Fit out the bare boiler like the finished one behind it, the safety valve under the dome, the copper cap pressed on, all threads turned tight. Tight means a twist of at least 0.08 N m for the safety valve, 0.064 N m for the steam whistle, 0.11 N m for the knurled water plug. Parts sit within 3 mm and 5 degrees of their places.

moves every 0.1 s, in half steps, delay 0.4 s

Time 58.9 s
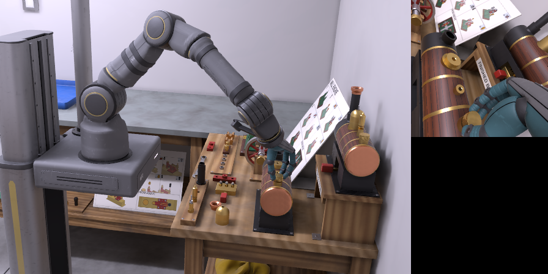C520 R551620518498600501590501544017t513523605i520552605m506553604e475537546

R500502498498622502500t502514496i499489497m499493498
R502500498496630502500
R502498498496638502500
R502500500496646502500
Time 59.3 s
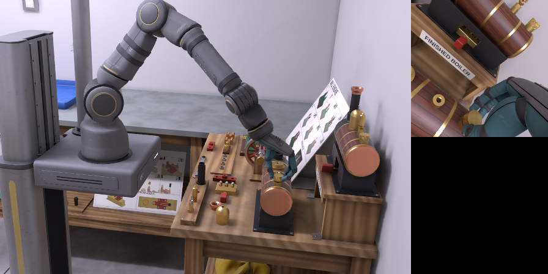C520 R550621517499600503593502463017t513525604i520554605m506554604e471533562

R500500500498648502500t501516495i498491497
R500502498498648502500e571596435
R498502498498646502500
R498502500500644504500
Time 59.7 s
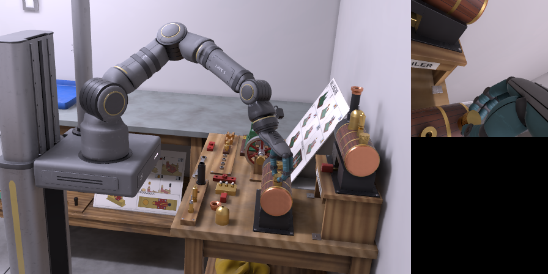C520 R550620517501600503540502408017t514523605i521552605m505553604e481555590

R498500500500630504500
R498496500502588504500
R496494500
hold
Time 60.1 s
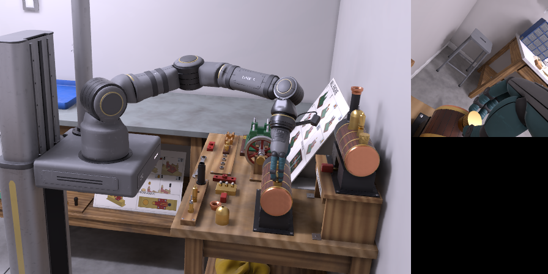C520 R551621517503600500453502412017t512524605i520552605m505554605e493574583

R498494500500502500500
R498494500
hold
hold
